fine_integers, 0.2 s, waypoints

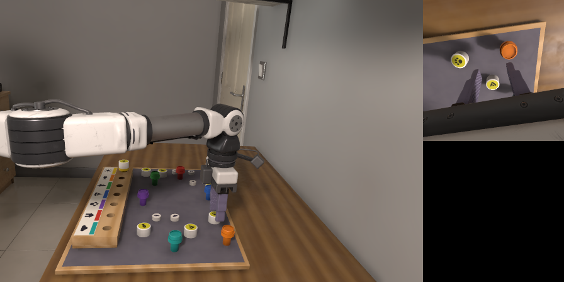R 803 -237 84, 1 0 -100, -17 -99 0, 45. Base. Camera 478 -851 459, 41 87 -28, 91 -41 9
80307,-23663,8428,31278,-2690,107,4481,0,0,0

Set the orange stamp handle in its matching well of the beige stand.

81591,-26610,8328,31109,-3635,186,4481,-13,2,1
